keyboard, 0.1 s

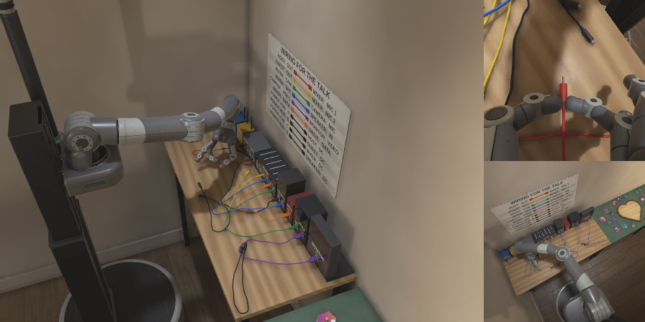R -121 1333 1592, -24 87 -43, -95 -11 29, 4, tips 0 -15 159, 30 94 177, 0 12 161, -30 100 174. Base. Camera 1382, -1 64 77, 100 1 0

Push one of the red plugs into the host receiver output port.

> a2 r4 w13 i3 q6 x4 thumb 0 1 -1 middle 0 -2 -2 ring 0 -2 -1
